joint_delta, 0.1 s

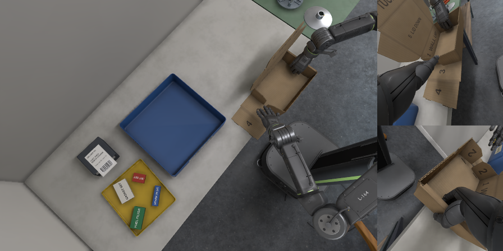R joints 43 33 -73 96 58 -69 -36, 420 -94 863, 5 -36 -93, -4 93 -36, 6, tips 14 32 102, 18 50 103, 3 51 103, -10 51 101, -23 52 91. L joints -14 58 -10 121 60 -55 -21, 363 267 922, -3 7 -100, -66 75 8, 24, tips 47 -87 63, 22 -119 84, 4 -129 86, -14 -117 87, -34 -101 74. Torso joints 851. Base. Camera 438 705 1986, 17 -20 -96, -76 -65 1

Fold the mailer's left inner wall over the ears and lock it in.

R501486486481481490507494t502526487i499487496m500497499r500500500l501500501 L255467651568407610579501t500500500i500498497m500500500r500495494l500498497 T499
